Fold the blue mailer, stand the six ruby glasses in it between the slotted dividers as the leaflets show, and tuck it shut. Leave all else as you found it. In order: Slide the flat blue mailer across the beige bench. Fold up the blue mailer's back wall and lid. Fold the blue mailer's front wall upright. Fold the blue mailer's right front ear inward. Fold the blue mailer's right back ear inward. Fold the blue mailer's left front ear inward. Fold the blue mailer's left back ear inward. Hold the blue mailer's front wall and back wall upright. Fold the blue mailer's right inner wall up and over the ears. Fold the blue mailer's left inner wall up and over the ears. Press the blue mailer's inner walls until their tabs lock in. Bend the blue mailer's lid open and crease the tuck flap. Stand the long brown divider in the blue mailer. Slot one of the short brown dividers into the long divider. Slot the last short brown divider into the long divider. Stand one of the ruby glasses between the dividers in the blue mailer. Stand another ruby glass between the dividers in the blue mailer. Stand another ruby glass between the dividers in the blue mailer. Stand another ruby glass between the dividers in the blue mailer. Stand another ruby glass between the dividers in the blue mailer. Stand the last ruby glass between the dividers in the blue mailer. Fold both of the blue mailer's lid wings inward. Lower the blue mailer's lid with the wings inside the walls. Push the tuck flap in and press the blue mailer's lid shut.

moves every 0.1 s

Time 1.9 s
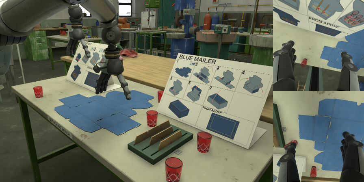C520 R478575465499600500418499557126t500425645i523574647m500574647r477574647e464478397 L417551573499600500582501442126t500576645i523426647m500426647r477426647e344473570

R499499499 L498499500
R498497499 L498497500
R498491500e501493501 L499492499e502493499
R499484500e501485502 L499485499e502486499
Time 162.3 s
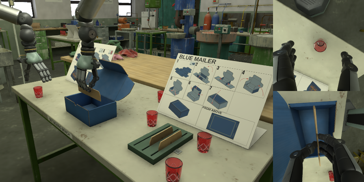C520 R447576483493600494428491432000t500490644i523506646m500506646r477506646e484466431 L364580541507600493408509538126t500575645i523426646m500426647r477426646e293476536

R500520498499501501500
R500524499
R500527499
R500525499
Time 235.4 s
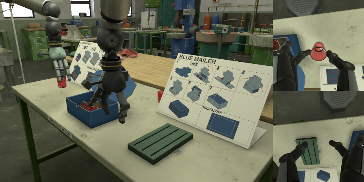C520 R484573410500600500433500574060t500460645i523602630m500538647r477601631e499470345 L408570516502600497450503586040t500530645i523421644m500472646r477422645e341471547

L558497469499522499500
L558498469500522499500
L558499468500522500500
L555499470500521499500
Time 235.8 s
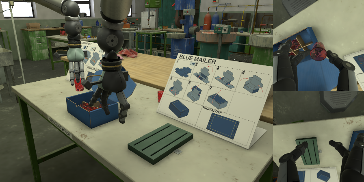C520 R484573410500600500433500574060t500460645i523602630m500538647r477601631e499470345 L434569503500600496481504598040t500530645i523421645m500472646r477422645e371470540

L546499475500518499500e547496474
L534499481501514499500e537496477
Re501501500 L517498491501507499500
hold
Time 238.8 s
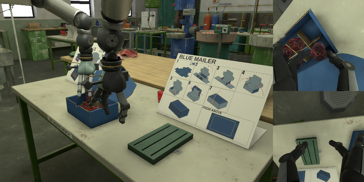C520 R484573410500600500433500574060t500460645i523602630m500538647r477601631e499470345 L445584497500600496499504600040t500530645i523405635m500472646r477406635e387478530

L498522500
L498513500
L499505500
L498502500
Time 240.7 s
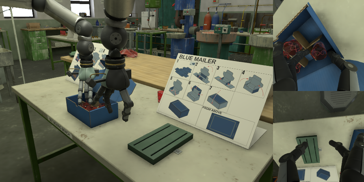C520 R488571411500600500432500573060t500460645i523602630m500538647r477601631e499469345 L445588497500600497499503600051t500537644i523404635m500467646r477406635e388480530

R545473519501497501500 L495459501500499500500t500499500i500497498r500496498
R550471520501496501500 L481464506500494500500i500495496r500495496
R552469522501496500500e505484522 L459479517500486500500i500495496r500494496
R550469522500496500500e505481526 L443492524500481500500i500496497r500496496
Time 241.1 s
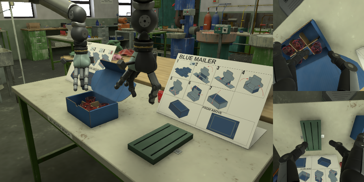C520 R510559420498600502428498569060t500460645i523602630m500538647r477601631e500464350 L437575500501600497489503599051t500536644i523401632m500467646r477401632e378472536

R551468523500496500500 L437495526500480500500i500497498e442497525
R546472520501497500500 L438496525501481501500r500499499e443495520
R540476516501497500500 L439495524501480501500r500496496
R526484510 L440495523501480501500r500496496
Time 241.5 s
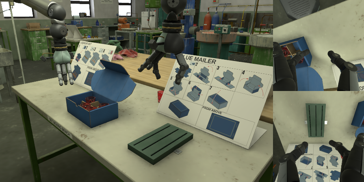C520 R530547429497600502424496565060t500460645i523602630m500538647r477601631e502457362 L410573511502600499460502592051t500536644i523398630m500467646r477400632e351471546

R511493504 L438496524501480501500i500499499r500496496
L444496522500482501500r500498498
L453496519500485501500e449498496
L469497512500490501500i500498498
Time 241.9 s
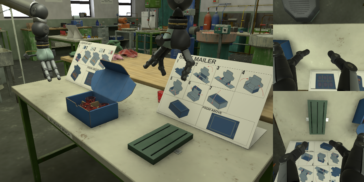C520 R533545430497600502424497565060t500460645i523602630m500538647r477601631e502456364 L386571521501600499437501578051t500536644i523399631m500467646r477401632e323471546

L488499505
L498500501501499501500
hold
hold
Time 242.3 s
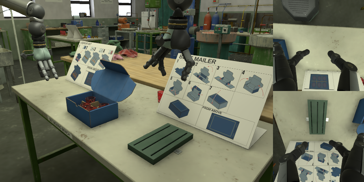C520 R533546430497600502424497565060t500460645i523602630m500538647r477601631e502456365 L384571523500600500434500575051t500536644i523399631m500467646r477401632e320471546

B500499503
B502496513
B504493528
B505489542
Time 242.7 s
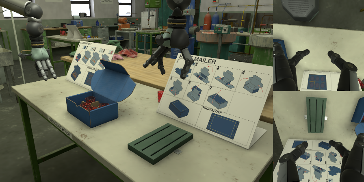C520 R533545437498600502421497562060t500460645i523602630m500538647r477601631e505456370 L380571522500600500431500572051t500536644i523399631m500467646r477401632e316471543

B506486553
B508484562
B509482568
B510481571
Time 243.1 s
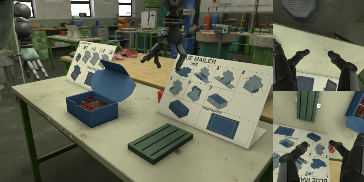C520 R532546465497600502411497546060t500460645i523602630m500538647r477601631e517456394 L366571521500600500419500558051t500536644i523399631m500467646r477401632e299471530

B510481571
B509482570
B508484563
B507486554
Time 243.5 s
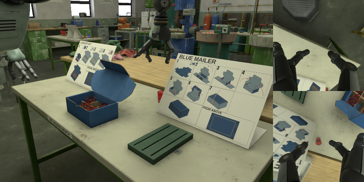C520 R525546496497600501404497527060t500460645i523602630m500538647r477601631e524456423 L351571517500600500408500540051t500536644i523399631m500467646r477401632e283471511

B505489542
B503493529
B502497514
hold
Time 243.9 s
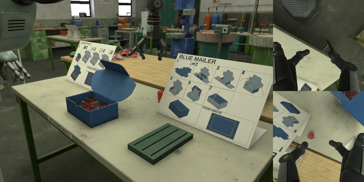C520 R520546509497600501402497518060t500460645i523602630m500538647r477601631e525456436 L344571514500600500405500532051t500536644i523399631m500467646r477401632e277471502

hold
hold
hold
R509511505
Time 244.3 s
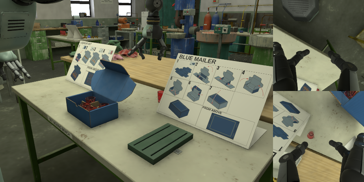C520 R519546509497600501402497518060t500460645i523602630m500538647r477601631e525456436 L344571514500600500405500532051t500536644i523399631m500467646r477401632e277471502

R518523513
R525534519
R529542522500499500500
R525549517
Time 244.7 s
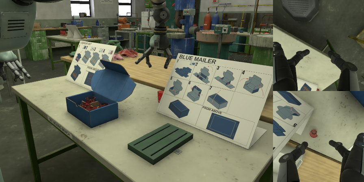C520 R530560517496600500402496518060t500460645i523602630m500538647r477601631e522463447 L344571514500600500405500532051t500536644i523399631m500467646r477401632e277471502

R517552511
R509548505
R502537501
R499520499
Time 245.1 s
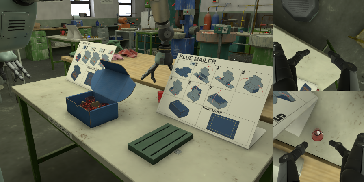C520 R534580520496600500402496517060t500460645i523602630m500538647r477601631e518475454 L344571514500600500405500532051t500536644i523399631m500467646r477401632e277471502

R499506498
hold
hold
hold
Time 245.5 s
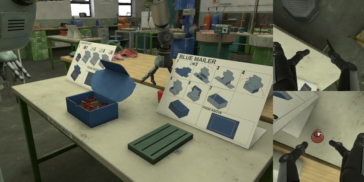C520 R534582520496600500402496517060t500460645i523602630m500538647r477601631e518476454 L344571514500600500405500532051t500536644i523399631m500467646r477401632e277471502

hold
R499499500
hold
R498499499
hold
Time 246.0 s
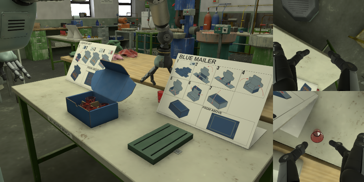C520 R534582520496600500402496517060t500460645i523602630m500538647r477601631e518476454 L344571514500600500405500532051t500536644i523399631m500467646r477401632e277471502

hold
hold
R499505499
R499513499
R499519498e493509507
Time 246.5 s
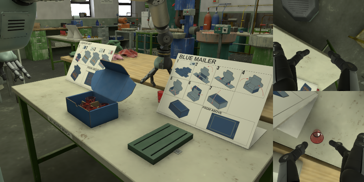C520 R534585520496600500402496517060t500460645i523602630m500538647r477601631e517478455 L344571514500600500405500532051t500536644i523399631m500467646r477401632e277471502

R499522498
R499518499
R499513499
R500505499
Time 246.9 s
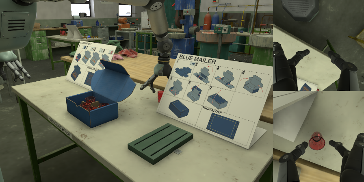C520 R534593520496600500402496517060t500460645i523602630m500538647r477601631e515482457 L344571514500600500405500532051t500536644i523399631m500467646r477401632e277471502

R499501498
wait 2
Rt500502500m500498500r500502498
Rt500505500m500495500
hold
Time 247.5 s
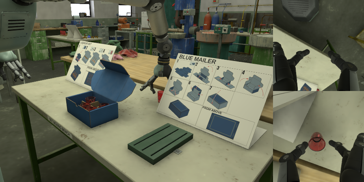C520 R534594520496600500402496517057t500462645i523602630m500536647r477601631e515482457 L344571514500600500405500532051t500536644i523399631m500467646r477401632e277471502

Rt500505500m500495500
Rt500505500m500495500
Rt500505500m500495500
Rt500505500m500495500
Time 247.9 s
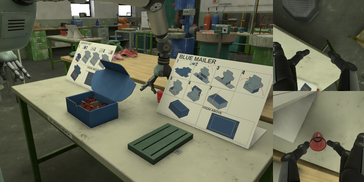C520 R534594520496600500402496517046t500467645i523602630m500531647r477600631e515482457 L344571514500600500405500532051t500536644i523399631m500467646r477401632e277471502

Rt500505500m500495500
Rt500501500m500499500
Rt500504499m500493498r500501499
Rt500508498i500497503m500487497r500498501
Rt500510497i500493506m500484495r500495504
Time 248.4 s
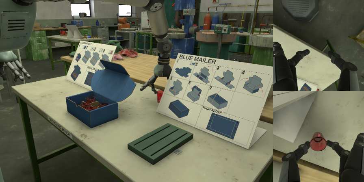C520 R534594520496600500402496517042t500469645i523602630m500529647r477600632e515482457 L344571514500600500405500532051t500536644i523399631m500467646r477401632e277471502

R499497499i500492507m500485496r500493505
R498486499t500511498i500493506m500485496r500495504
R495472497i500493505r500497502
R486457493r500499500
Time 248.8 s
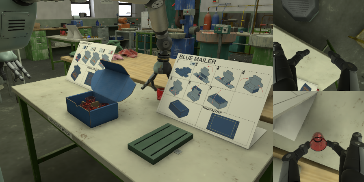C520 R533588520497600501402496517040t500470645i523592638m500527646r477590640e517478455 L344571514500600500405500532051t500536644i523399631m500467646r477401632e277471502

R476447488i500497502
R472440487500499500500r500497502
R472441487r500494503e508470481
R471441488e504471485
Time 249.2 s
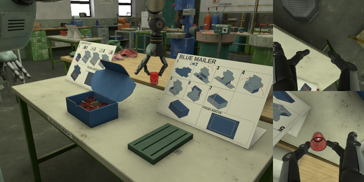C520 R524567516497600501401497516040t500470645i523587641m500528646r477588640e523465444 L344571513500600500405500532051t500536644i523399631m500467646r477401632e277471502

R471442487e502472486
R471441487499499500500i500502499r500496502e498466488
R471443486r500495502e493460491
R466444485499499501500e490458491
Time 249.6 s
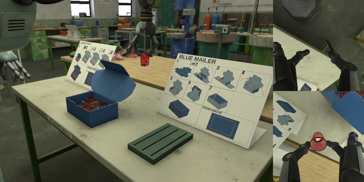C520 R510539510497600501401497515040t500470645i523588641m500528646r477581644e523450437 L344571514500600500405500532051t500536644i523399631m500467646r477401632e277471502

R462450483e489462491
R454461480e488466492
R447475477499499500500e490476495
R442487475e493487500
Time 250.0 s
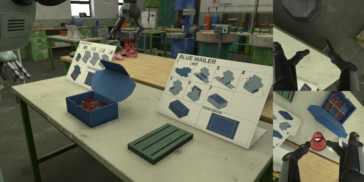C520 R491522502497600501401497514040t500470645i523589640m500528646r477578645e520437432 L344571514500600500405500532051t500536644i523399631m500467646r477401632e277471502

R440496474499499501500e494493506
R440502474499499501500e492493511
R442509475500498501500e490495516
R453527480e490505524
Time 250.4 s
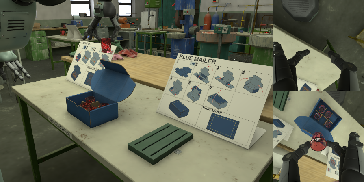C520 R466523491497600501401497513040t500470645i523589640m500528646r477578645e516433436 L344571514500600500405500532051t500536644i523399631m500467646r477401632e277471502

R465545485e493518531
R480558491499500501500e498530533
R491562496e500536530
R496564498e499538527
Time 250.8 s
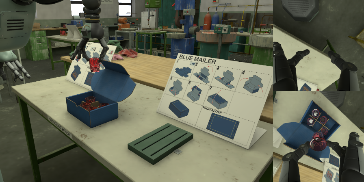C520 R456546487497600500401497512040t500470645i523589640m500528646r477578645e514444449 L344571514500600500405500532051t500536644i523399631m500467646r477401632e277471502

R498563497e496536524
R498553497e496533519
R498541498e497528514
R500522499
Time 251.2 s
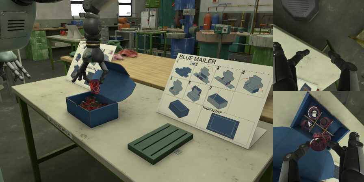C520 R454570486497600500401497512040t500470645i523589640m500528646r477578645e513458458 L344571514500600500405500532051t500536644i523399631m500467646r477401632e277471502

R500507499
hold
R500499498
hold
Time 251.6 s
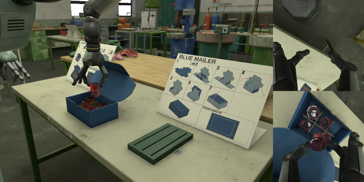C520 R454572486497600500401496512040t500470645i523589640m500528646r477578645e513459458 L344571514500600500405500532051t500536644i523399631m500467646r477401632e277471502

hold
R501500499
hold
hold
